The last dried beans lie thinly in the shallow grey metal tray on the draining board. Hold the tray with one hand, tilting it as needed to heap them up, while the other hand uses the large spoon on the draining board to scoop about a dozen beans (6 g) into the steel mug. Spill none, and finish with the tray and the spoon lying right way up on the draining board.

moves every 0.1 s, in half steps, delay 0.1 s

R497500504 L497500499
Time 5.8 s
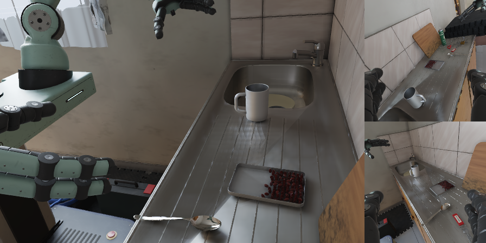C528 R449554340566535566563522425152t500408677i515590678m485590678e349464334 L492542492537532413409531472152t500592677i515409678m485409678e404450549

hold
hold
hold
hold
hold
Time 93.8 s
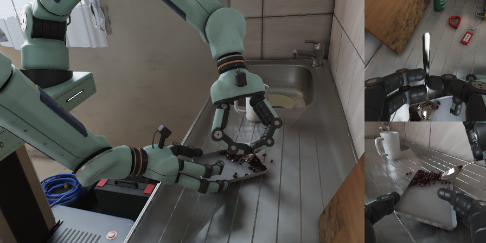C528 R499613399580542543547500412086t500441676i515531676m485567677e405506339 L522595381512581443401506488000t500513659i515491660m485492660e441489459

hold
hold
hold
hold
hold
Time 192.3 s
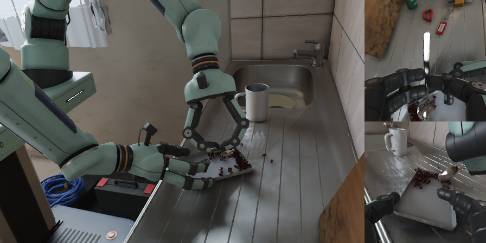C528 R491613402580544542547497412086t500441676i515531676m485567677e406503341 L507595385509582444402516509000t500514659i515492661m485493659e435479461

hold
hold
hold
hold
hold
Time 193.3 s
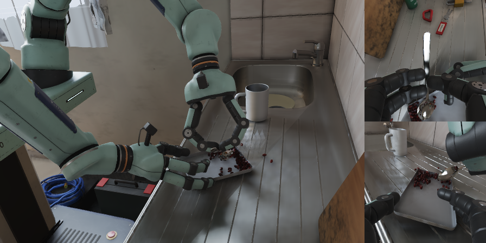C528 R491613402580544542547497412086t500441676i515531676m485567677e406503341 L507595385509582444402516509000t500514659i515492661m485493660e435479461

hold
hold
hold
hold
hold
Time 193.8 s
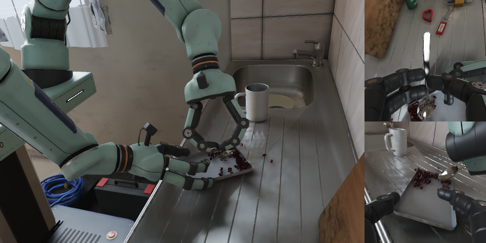C528 R491613402580544542547497412086t500441676i515531676m485567677e406503341 L507595385509582444402516509000t500514659i515492661m485493660e435479461

hold
hold
hold
hold
hold
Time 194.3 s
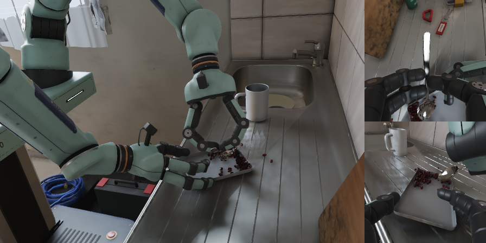C528 R491613402580544542547497412086t500441676i515531676m485567677e406503341 L507595385509582444402516509000t500514659i515492661m485493660e435479461

hold
hold
hold
hold
hold
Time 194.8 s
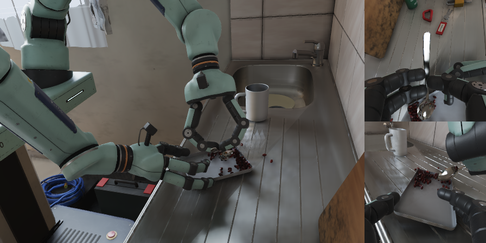C528 R491613402580544542547497412086t500441676i515531676m485567677e406503341 L507595385509582444402516509000t500514659i515492661m485493660e435479461

hold
hold
hold
hold
hold
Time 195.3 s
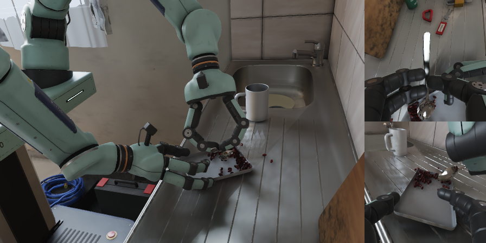C528 R491613402580544542547497412086t500441676i515531676m485567677e406503341 L507595385509582444402516509000t500514659i515492661m485493660e435479461

hold
hold
hold
hold
hold
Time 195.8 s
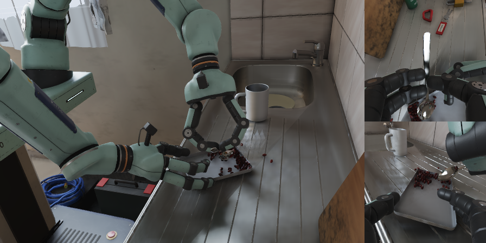C528 R491613402580544542547497412086t500441676i515531676m485567677e406503341 L507595385509582444402516509000t500514659i515492661m485493660e435479461

hold
hold
hold
hold
hold
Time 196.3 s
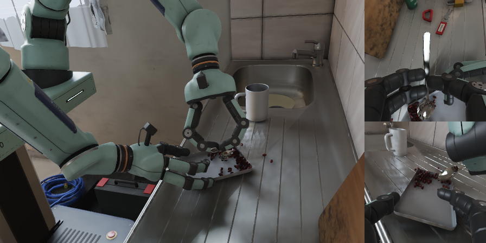C528 R491613402580544542547497412086t500441676i515531676m485567677e406503341 L507595385509582444402516509000t500514659i515492661m485493660e435479461

hold
hold
hold
hold
hold
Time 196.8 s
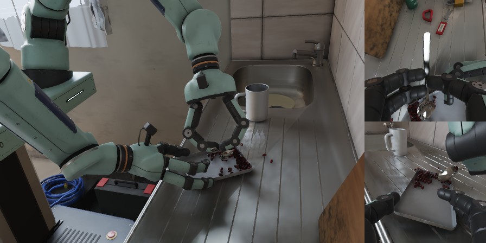C528 R491613402580544542547497412086t500441676i515531676m485567677e406503341 L507595385509582444402516509000t500514659i515492661m485493660e435479461

hold
hold
hold
hold
hold
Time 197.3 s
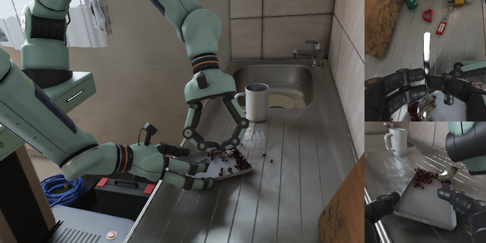C528 R491613402580544542547497412086t500441676i515531676m485567677e406503341 L507595385509582444402516509000t500514659i515492661m485493660e435479461

hold
hold
hold
hold
hold
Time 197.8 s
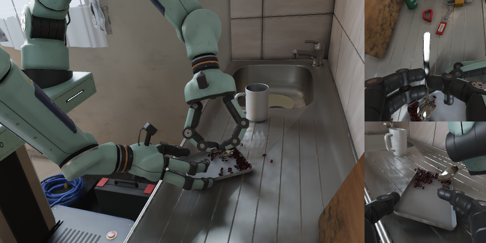C528 R491613402580544542547497412086t500441676i515531676m485567677e406503341 L507595385509582444402516509000t500514659i515492661m485493660e435479461

hold
hold
hold
hold
hold
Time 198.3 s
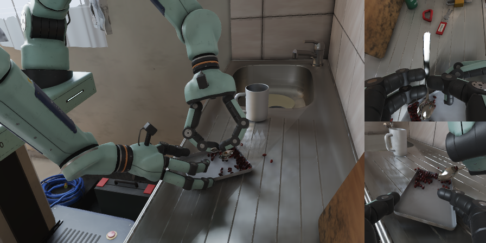C528 R491613402580544542547497412086t500441676i515531676m485567677e406503341 L507595385509582444402516509000t500514659i515492661m485493660e435479461

hold
hold
hold
hold
hold
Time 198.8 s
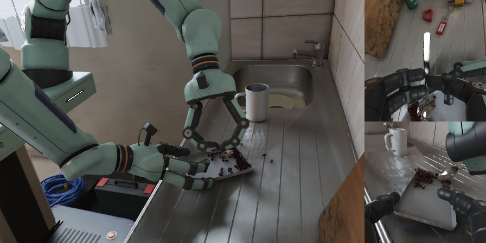C528 R491613402580544542547497412086t500441676i515531676m485567677e406503341 L507595385509582444402516509000t500514659i515492661m485493660e435479461

hold
hold
hold
hold
hold
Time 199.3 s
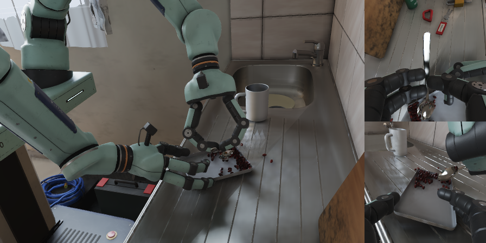C528 R491613402580544542547497412086t500441676i515531676m485567677e406503341 L507595385509582444402516509000t500514659i515492661m485493660e435479461

hold
hold
hold
hold
hold
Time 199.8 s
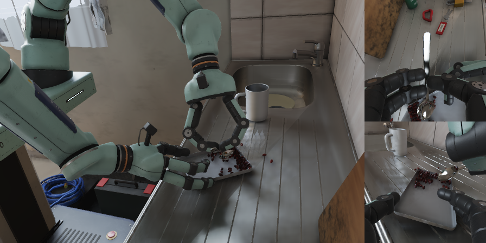C528 R491613402580544542547497412086t500441676i515531676m485567677e406503341 L507595385509582444402516509000t500514659i515492661m485493660e435479461

hold
hold
hold
hold
hold
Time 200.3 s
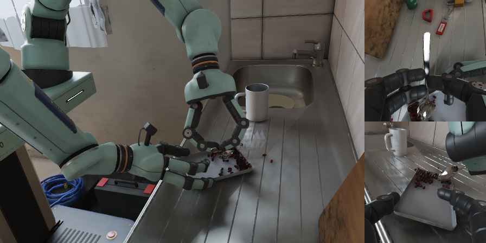C528 R491613402580544542547497412086t500441676i515531676m485567677e406503341 L507595385509582444402516509000t500514659i515492661m485493660e435479461

hold
R496500502504500500500
R496498502507500501500
R496496502511500504500 L498500501501502502500
R496492502515500504500 L497502499504504505500
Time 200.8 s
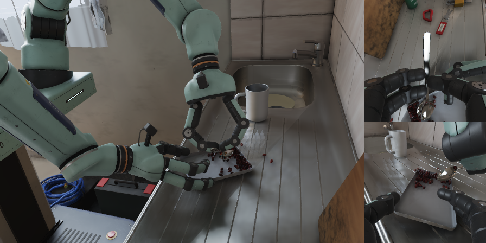C528 R491613402579543543547502412086t500441676i515531676m485567677e404504339 L507595385508583444402515509000t500514659i515492661m485493660e435479461

R498492501518500505500e489532472 L498506496508508507500
R498494501516500506500e490532474 L498510492514510511500
R497496499512500503500 L499512494517512512500
R496496502510500502500 L496512495517512512500
L496512500512510510500
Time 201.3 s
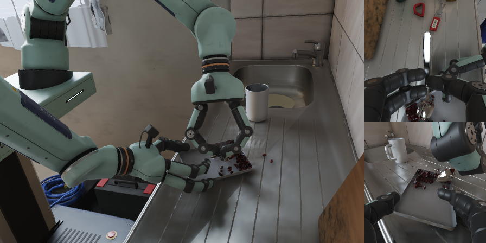C528 R491611401578540548546514413086t500441676i515531676m485567677e400506333 L506598384495589455402504520000t500514659i515492661m485493659e436488453

L494512505507508505500
L493514512503506501500
L490512516499506498500
L490506520498506496500
L489498528497506495500
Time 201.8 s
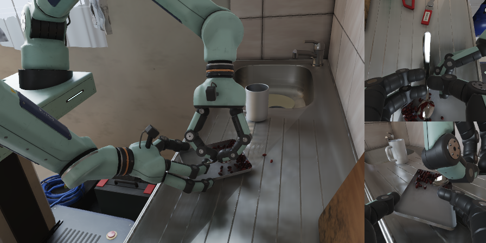C528 R491611401578540548546515413086t500441676i515531676m485567677e400506333 L505601386490590458403501526000t500514659i515492661m485493659e437491452

L488494530498506492500
L488496530499506494500
L489496528500506496500
L489496528501506497500
L490494529
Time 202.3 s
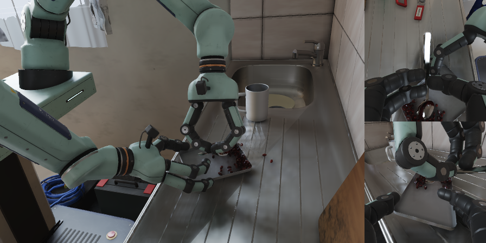C528 R491611401578540548546515413086t500441676i515531676m485567677e400506333 L502600393492590458405506531000t500514659i515492660m485493659e436484457

L491494527501504497500
L493496521
L493498517500504500500
hold
hold
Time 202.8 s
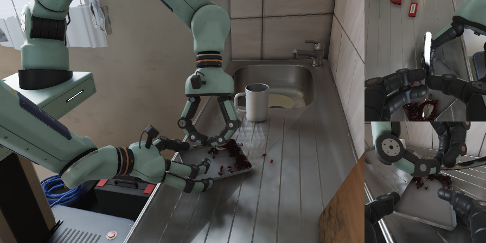C528 R491611401578540548546515413086t500440676i515531676m485567677e400506333 L501599399491590458407507535000t500514659i515492660m485492660e436480461

hold
hold
hold
hold
hold
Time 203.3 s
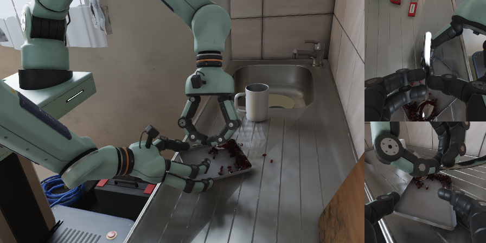C528 R491611401578540548546515413086t500441676i515531676m485567677e400506333 L501599399491590458407507535000t500514659i515492660m485492660e436480461

L496500502
hold
hold
hold
hold
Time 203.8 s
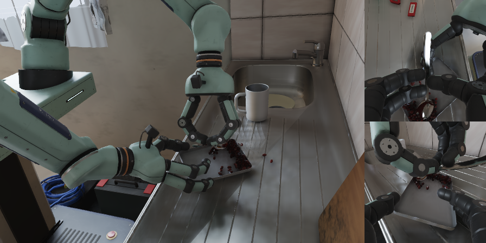C528 R491611401578540548546515413086t500441676i515531676m485567677e400506333 L501599399491590458407507535000t500514659i515492660m485492660e436480461

hold
hold
L496502502
L497502504
hold
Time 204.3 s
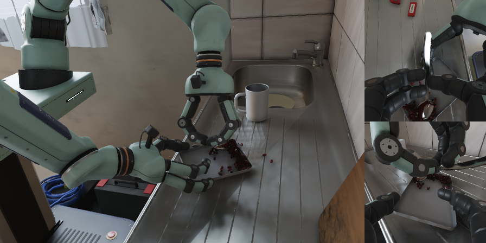C528 R491611401578540548546515413086t500441676i515531676m485567677e400506333 L501599399491590458407507535000t500514659i515492660m485492659e436480461

L496500506
L497500508
hold
L496500506
hold
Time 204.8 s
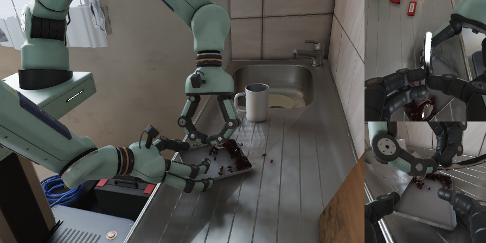C528 R491611401578540548546515413086t500440676i515531676m485567677e400506333 L501599400491590458407507535000t500514659i515492660m485492660e436480461

hold
L498502501i500501500
hold
hold
hold
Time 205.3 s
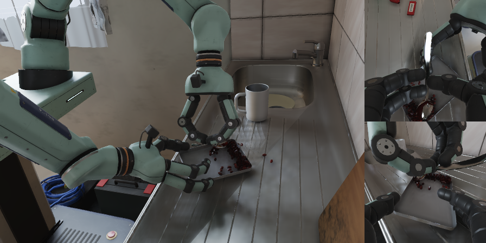C528 R491611401578540548546515413086t500440676i515531676m485567677e400506333 L501599400491590458407507535000t500514659i515492660m485492659e436480462

hold
hold
hold
hold
hold
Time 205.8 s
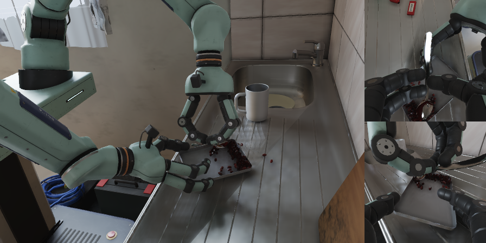C528 R491611401578540548547515413086t500440676i515531676m485567677e400506333 L501599400491591458407507535000t500514659i515492660m485492659e436480461

hold
hold
hold
hold
hold
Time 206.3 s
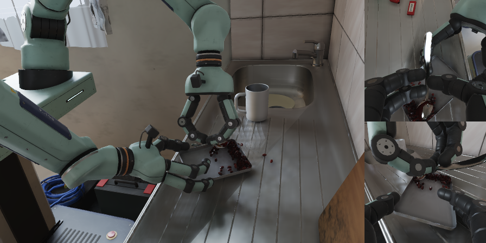C528 R491611401578540548547515413086t500440676i515531676m485567677e400506333 L501599400491591458407507535000t500514659i515492660m485492659e436480461

hold
hold
hold
hold
hold
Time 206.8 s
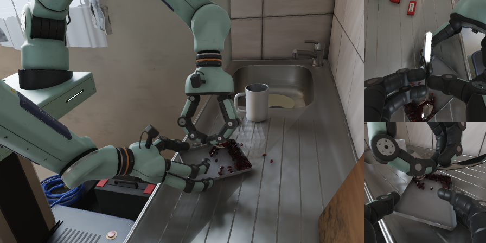C528 R491611401578540548547515413086t500440676i515531676m485567677e400506333 L501599400491591458407507535000t500514659i515492660m485492659e436480461

hold
hold
hold
hold
hold
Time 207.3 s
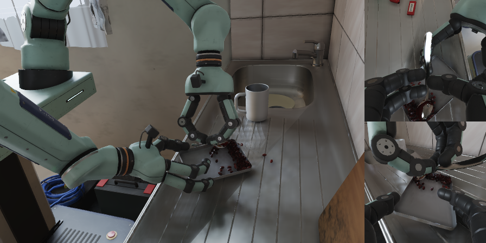C528 R491611401578540548547515413086t500440676i515531676m485567677e400506333 L501599400491591458407507535000t500514659i515492660m485492659e436480461

hold
Li500500501
hold
hold
hold
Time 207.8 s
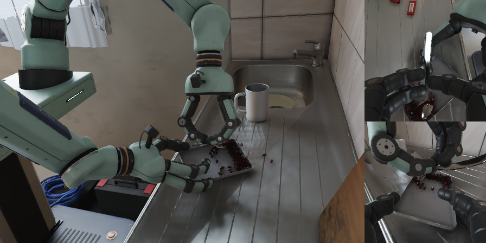C528 R491611401578540548547515413086t500440676i515531676m485567677e400506333 L501599400491591458407507535000t500514659i515492661m485492659e436480461

hold
hold
hold
hold
hold
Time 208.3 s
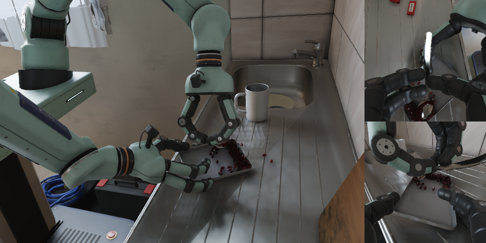C528 R491611401578540548547515413086t500440676i515531676m485567677e400506333 L501599400491591458407507535000t500514659i515492661m485492659e436480461

hold
hold
hold
hold
Li500501499m500503498
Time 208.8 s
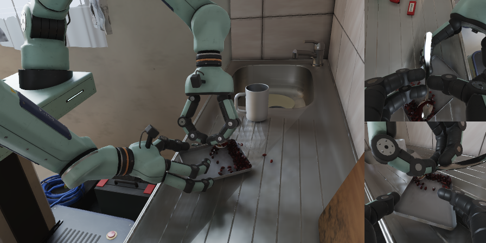C528 R491611401578540548547515413086t500440676i515531676m485567677e400506333 L501599400491591458407507535000t500514659i515492661m485492659e436480461

hold
hold
hold
hold
hold
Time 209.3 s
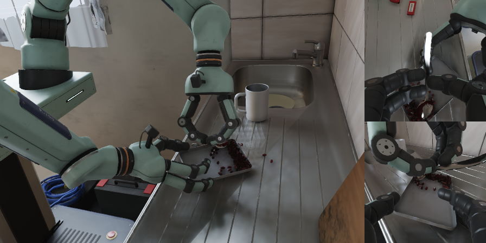C528 R491611401578540548546515413086t500440676i515531676m485567677e400506333 L501599400491590458407507535000t500514659i515492661m485492659e436480461

hold
hold
hold
hold
hold
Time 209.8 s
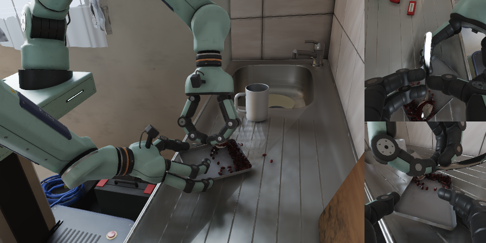C528 R491611401578540548546515413086t500440676i515531676m485567677e400506333 L501599400491590458407507535000t500514659i515492661m485492659e436480461

hold
L497500499500498500500
L500502496
L501502493
L503502492501498502500
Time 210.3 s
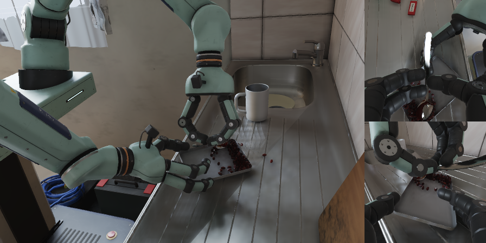C528 R491611401578540548546515413086t500441676i515531676m485567677e400506333 L501599399491591459406507534000t500514659i515492661m485492659e436481461

L503502492504498503500
L501504493506498504500
L501506493508496503500
L501506493508496503500
L501506493509496505500
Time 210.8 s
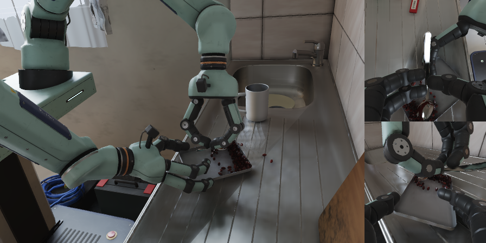C528 R491611401578540548546515413086t500441676i515531676m485567677e400506333 L502600397490592463405502532000t500514659i515492661m485492659e436484457

L502506495509496505500
L500506496
L497504499503498501500
L496504506
L495502509
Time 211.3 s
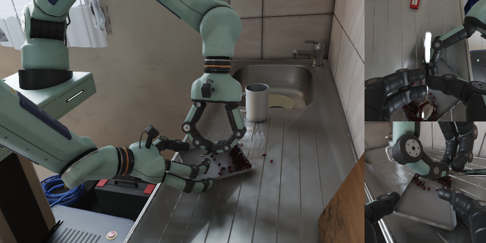C528 R491611401578540548546515413086t500441676i515531676m485567677e400506333 L503601396488594468405497530000t500514659i515492661m485492659e436488453

L496500511500500500500
Rt500524496m500478497 L496498511
Rt500492502i500515503m500512502 L495498509
Rt500485502i500518502m500522502 L495498507
hold
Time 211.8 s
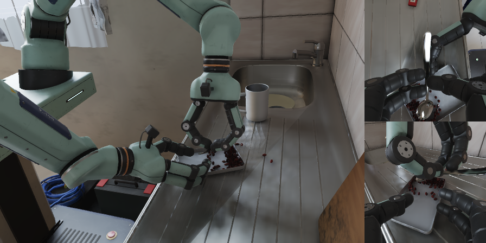C528 R491611401578540548546515413053t500462675i515538677m485538677e400506333 L502601398487594468405497530000t500514659i515492661m485492659e436487453

Rm500508500 L497498504
R496500502i500503500m500501500 L495500503
hold
L496500502
Rm500499500
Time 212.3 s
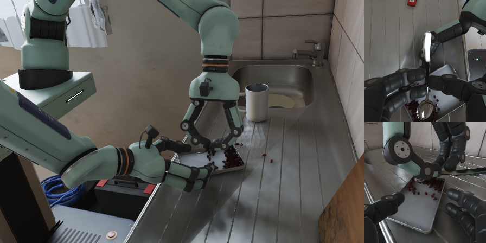C528 R491611401578540548546515413078t500449676i515549678m485550678e400506333 L502601398487594468405497530000t500514659i515492661m485492659e435487454

hold
hold
hold
hold
Li500502499m500502499
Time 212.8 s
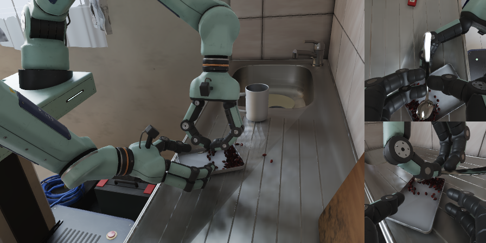C528 R491611401578540548546515413077t500449676i515549678m485550678e400506333 L502601398487594468405497530000t500514659i515492661m485492659e436487454

hold
hold
hold
hold
hold
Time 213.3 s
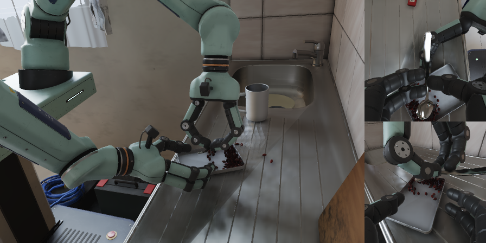C528 R491611401578540548546515413077t500449676i515549678m485550678e400506333 L502601398487594468405497530000t500514659i515492661m485492659e436487454

hold
hold
hold
hold
hold
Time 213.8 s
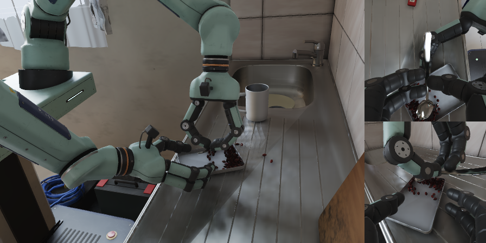C528 R491611401578540548546515413077t500449676i515549678m485550678e400506333 L502601398487594468405497530000t500514659i515492661m485492659e436487454

hold
hold
hold
hold
hold
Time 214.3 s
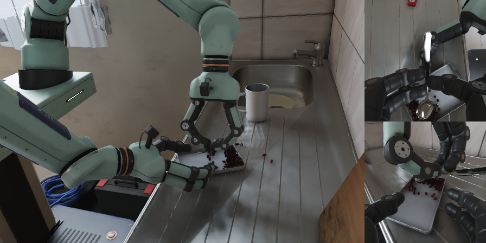C528 R491611401578540548546515413077t500449676i515549678m485550678e400506333 L502601398487594468405497530000t500514659i515492661m485492659e436487454

hold
hold
hold
hold
hold
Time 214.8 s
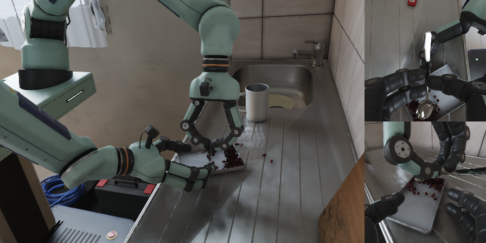C528 R491611401578540548546515413077t500449676i515549678m485550678e400506333 L502601398487594468405497530000t500514659i515492661m485492659e436487454

hold
hold
hold
hold
hold
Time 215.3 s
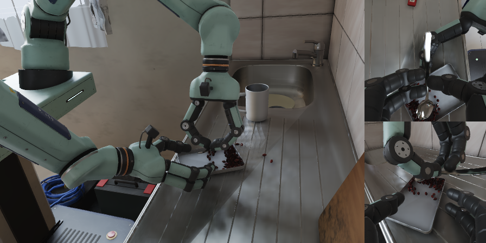C528 R491611401578540548546515413077t500449676i515549678m485550678e400506333 L502601398487594468405497530000t500514659i515492661m485492659e436487454

hold
hold
hold
hold
hold
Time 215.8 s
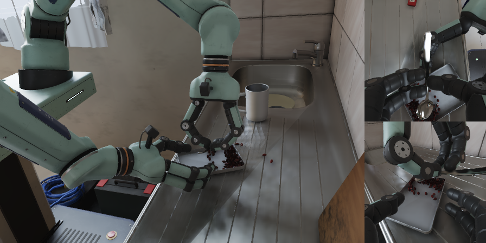C528 R491611401578540548546515413077t500449676i515549678m485550678e400506333 L502601398487594468405497530000t500514659i515492661m485492659e436487454

hold
hold
hold
hold
hold
